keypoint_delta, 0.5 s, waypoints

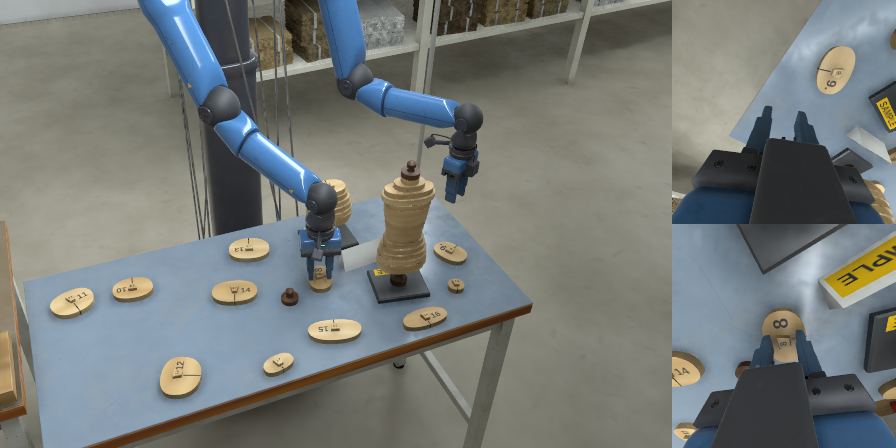R -8 1138 1261, 0 100 0, 99 0 13, 34. L 342 1045 1477, 0 100 0, -64 0 -77, 34. Base. Camera 1166, 2 62 79, 100 -3 0

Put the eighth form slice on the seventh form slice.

R500503501534500503467500494 L500500500 B500500500
